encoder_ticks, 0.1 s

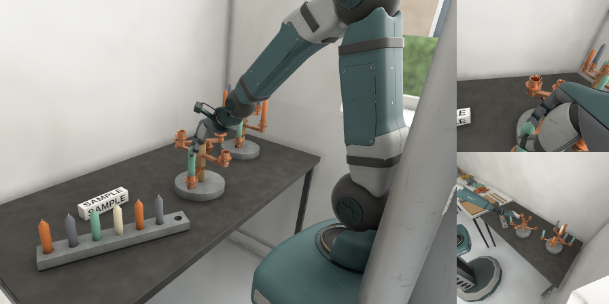R joints -1 7 130 -2 41, 562 38 972, 24 40 -88, 85 -52 0, 7, tips 15 31 124, 15 62 125, 7 44 63. Torso joints 570. Base. Camera -144 509 1342, 69 -60 -40, -63 -77 7
2042,2132,3527,2020,2518,7,15,31,124,15,62,125,7,44,63,570,0,0,2048

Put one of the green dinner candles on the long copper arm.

2042,2136,3528,2015,2518,0,16,42,121,17,52,122,7,44,63,570,0,0,2048
